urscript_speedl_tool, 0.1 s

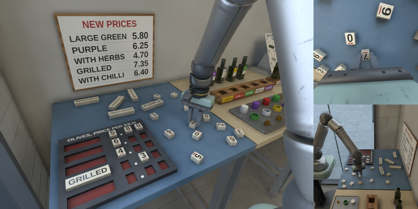R 155 390 541, 0 100 0, -84 0 55, 23. Base. Camera 413, 1 50 86, 100 -2 0

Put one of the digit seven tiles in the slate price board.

speedl(in_tool([0.023, 0.009, -0.082, 0.00, 0.00, -0.09]), a=5)
rq_move(218)
set_base([0.000, 0.000, 0.00])
